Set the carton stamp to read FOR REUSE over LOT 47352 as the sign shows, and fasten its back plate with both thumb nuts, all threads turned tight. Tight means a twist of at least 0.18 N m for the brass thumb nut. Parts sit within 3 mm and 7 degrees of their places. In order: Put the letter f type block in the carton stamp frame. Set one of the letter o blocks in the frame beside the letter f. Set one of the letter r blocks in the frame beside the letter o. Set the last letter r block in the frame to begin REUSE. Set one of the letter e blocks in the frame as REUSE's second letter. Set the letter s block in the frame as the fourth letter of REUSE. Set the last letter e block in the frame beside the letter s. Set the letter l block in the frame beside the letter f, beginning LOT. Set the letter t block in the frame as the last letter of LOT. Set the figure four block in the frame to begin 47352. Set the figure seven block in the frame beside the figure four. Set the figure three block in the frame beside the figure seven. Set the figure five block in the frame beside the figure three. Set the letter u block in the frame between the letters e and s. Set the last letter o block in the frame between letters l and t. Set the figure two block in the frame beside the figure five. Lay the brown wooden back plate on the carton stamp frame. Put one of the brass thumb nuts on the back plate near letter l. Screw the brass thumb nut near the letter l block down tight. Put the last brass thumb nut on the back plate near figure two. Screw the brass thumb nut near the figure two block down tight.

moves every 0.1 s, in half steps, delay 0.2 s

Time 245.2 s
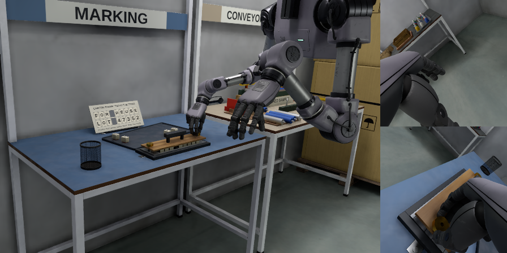C515 R517614647501600500445500417020t514530624i522565625m505565625r488541557l473539552e599539694 L543562477499600500577501564096t515512623i526395624m505394625r484394622l460398603e620566514

R501498499501570501500t505522492r500501499l500501499
R500498500501572501500
R500498500501572501500
R500498500501562501500
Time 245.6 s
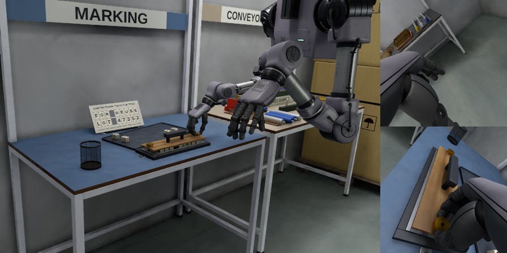C515 R517614647501600500411501454020t512530623i522565625m505565625r488542556l472540551e612546684 L543562477499600500577501564096t515512623i526395624m505394625r484394622l460398603e620566514

R500498500501542501500t508522492
R500498500501528501500
R500500500500488500500
Rt509522492i499488496m500490496
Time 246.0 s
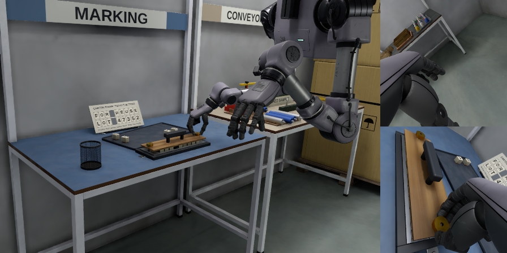C515 R517614647500600500400500491019t512530623i522565625m505564624r488543556l472540551e619553668 L543562477499600500577501564096t515512623i526395624m505394625r484394622l460398603e620566514

hold
hold
hold
R502500496500508500500t507526490i499485495m500490496
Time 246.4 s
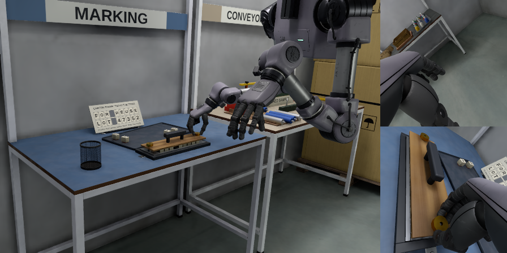C515 R517614647500600500401500483019t514530623i522566625m505563624r488543556l472540551e619552670 L543562477499600500577501564096t515512623i526395624m505394625r484394622l460398603e620566514

R502498493500518500500t507527490i499484495m500489496
R502498493500526500500
R502500493500528500500t509527489m500488495
R502500496499528499500
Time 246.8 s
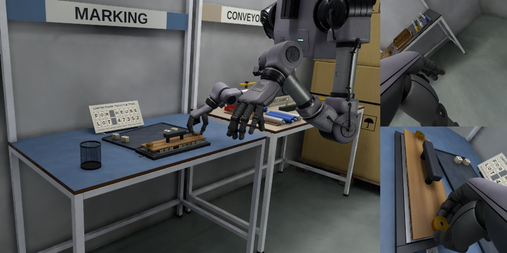C515 R517613647500600500400500491019t513531623i522566625m505564625r488543556l472540551e619553668 L543562477499600500577501564096t515512623i526395624m505394625r484394622l460398603e620566514

R502500496499530499500
R502500496500530500500
R502500496500528500500
R502500496500526500500
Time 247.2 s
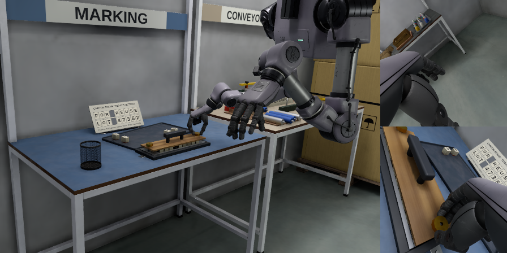C515 R517614647500600500401500511019t512531623i522565625m505564625r488543556l472540551e621556660 L543562477499600500577501564096t515512623i526395624m505394625r484394622l460398603e620566514

R502500496501520499500
R501500499500500500500t512527489
hold
hold
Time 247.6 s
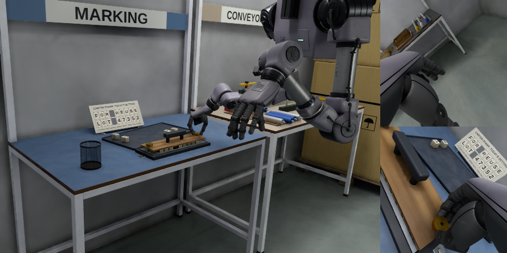C515 R517614647500600500403500525019t512531623i522565625m505564625r488543556l472540551e621558654 L543562477499600500577501564096t515512623i526395624m505394625r484394622l460398603e620566514

hold
hold
R501500499500500500500
hold
hold
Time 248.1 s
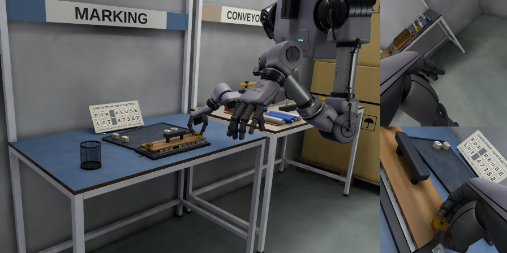C515 R517613647500600500402500522019t514531623i522566625m505564625r488543556l472540551e621557655 L543562477499600500577501564096t515512623i526395624m505394625r484394622l460398603e620566514

R500500497
hold
Rt507515495i499491497m500493497
Rt501501500i500499500m500499500
Rt500499500i500501500m500501500
hold
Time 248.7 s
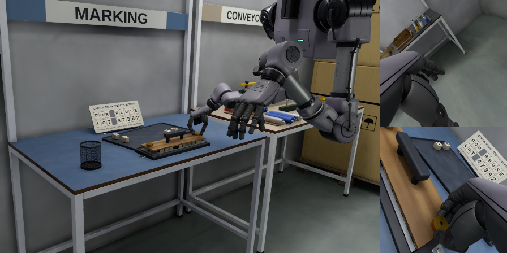C515 R517613647500600500402500521020t514530623i522566625m505564625r488543556l472540551e621557656 L543562477499600500577501564096t515512623i526395624m505394625r484394622l460398603e620566514

Rt501500500i500501500m500501500
Rt501500500i500501500
Rt501496500i500504500m500504500
Rt501492500i501507500m500508500r500498504l500498504
Ri500505500r500497506l501497505
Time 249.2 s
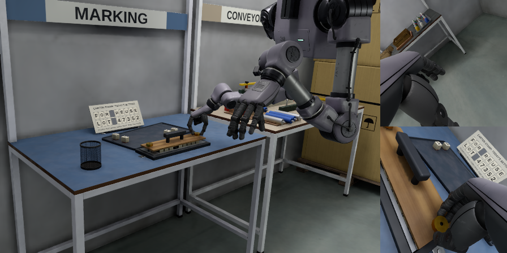C515 R517613647500600500402500522025t513528624i522568625m505566625r488543556l472540551e621557655 L543562477499600500577501564096t515512623i526395624m505394625r484394622l460398603e620566514

Rt501496500i500502500m500503500r500498508l501498506
R500490500500502500500t501498500i500501500m500501500l500499505
R500472500500504500500t501495500i500504500m500504500r500500504
R500450500500510500500t500492501i501507500m500507500
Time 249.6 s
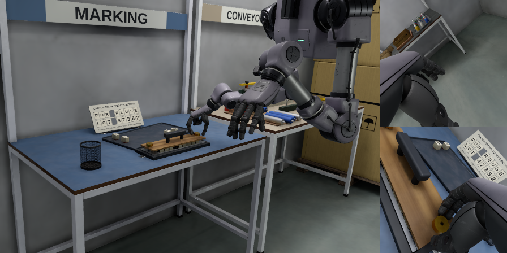C515 R517613647500600500402500522038t515521624i523574625m505574625r489540563l473537557e621557655 L543562477499600500577501564096t515512623i526395624m505394625r484394622l460398603e620566514

R503432503500522500500
R510422507500534500500
R521420513500542500500t500499500
R530424521499546499500
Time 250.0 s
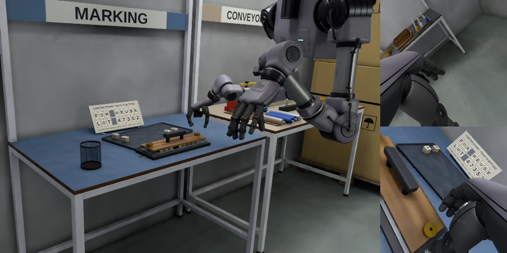C515 R517602647499600500406499533052t515513625i524580625m505580625r489540566l473537559e621557655 L543562477499600500577501564096t515512623i526395624m505394625r484394622l460398603e620566514

R537432525500544497500l500500501
R537442528501538499500
R532456522501526499500
R521472516501514499500
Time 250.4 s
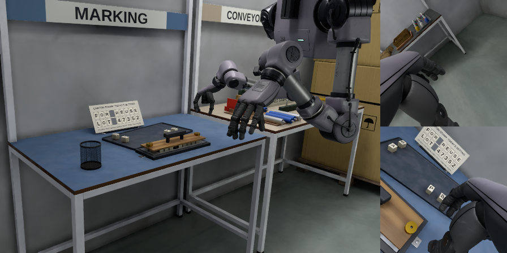C515 R524586652499600499421500561053t515513625i524581625m505580625r489540566l473537559e622558651 L543562477499600500577501564096t515512623i526395624m505394625r484394622l460398603e620566514

R510488507
hold
R500500500
hold
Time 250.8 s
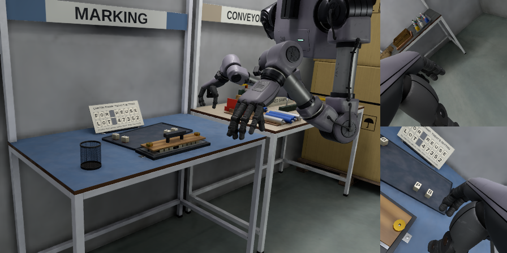C515 R528581655500600500427500568053t515513625i524581625m505580625r489540566l473537560e623557652 L543562477499600500577501564096t515512623i526395624m505394625r484394622l460398603e620566514

hold
hold
hold
hold
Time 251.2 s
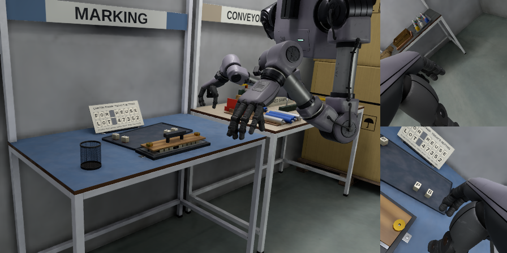C515 R528581655500600500427500568053t515513625i524581625m505580625r489540566l473537560e623557653 L543562477499600500577501564096t515512623i526395624m505394625r484394622l460398603e620566514

hold
hold
hold
hold
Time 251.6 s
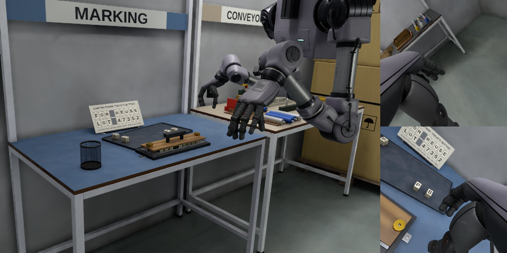C515 R528581655500600500427500568053t515513625i524581625m505580625r489540566l473537560e623557653 L543562477499600500577501564096t515512623i526395624m505394625r484394622l460398603e620566514

hold
hold
hold
hold
